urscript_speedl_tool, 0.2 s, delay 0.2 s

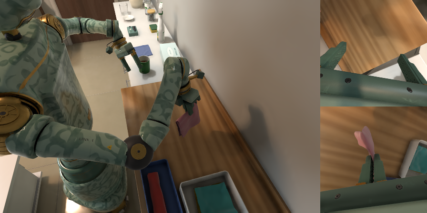R 111 572 455, 30 95 -9, 66 -28 -70, 4. L -142 591 761, 43 83 -36, -63 56 54, 107. Base. Camera 767, -1 77 64, 100 1 0

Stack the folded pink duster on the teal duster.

speedl(in_tool([-0.056, 0.195, 0.055, -0.21, 0.21, -0.53]), a=5) # right
rq_move(246) # right
speedl(in_tool([0.000, 0.000, 0.000, 0.00, 0.00, 0.00]), a=5) # left
rq_move(6) # left
set_base([0.000, 0.000, 0.00])
